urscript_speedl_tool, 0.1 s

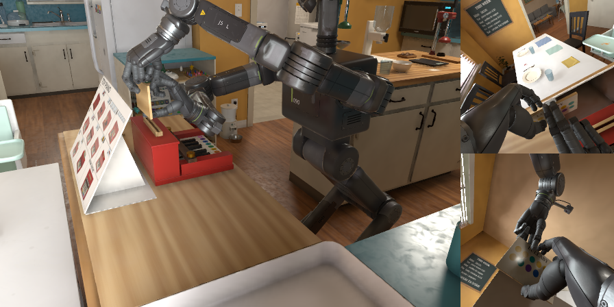R -222 270 933, -89 0 -46, 1 -100 -1, 81, tips 19 2 124, 21 99 126, 5 96 125, -10 40 66, -22 39 60. L -215 233 902, -9 98 20, 89 -1 45, 26, tips 15 -26 125, 24 -67 125, 6 -67 125, -10 -40 66, -21 -39 59. Base. Camera 1416, 0 42 91, 100 -1 0

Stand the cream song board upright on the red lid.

speedl(in_tool([0.001, 0.000, -0.003, 0.00, 0.00, 0.00]), a=5) # right
rq_move(81) # right
set_thumb([0.000, 0.000, 0.000]) # right
set_index([0.000, 0.000, 0.000]) # right
set_middle([0.000, 0.000, 0.000]) # right
set_ring([0.000, 0.000, 0.000]) # right
set_little([0.000, 0.000, 0.000]) # right
speedl(in_tool([0.000, 0.000, 0.000, 0.00, 0.00, 0.00]), a=5) # left
rq_move(214) # left
set_thumb([-0.001, -0.036, -0.005]) # left
set_index([0.000, 0.020, 0.000]) # left
set_middle([0.000, 0.020, 0.000]) # left
set_ring([0.000, 0.000, 0.000]) # left
set_little([0.000, 0.000, 0.000]) # left
set_base([0.000, 0.000, 0.00])
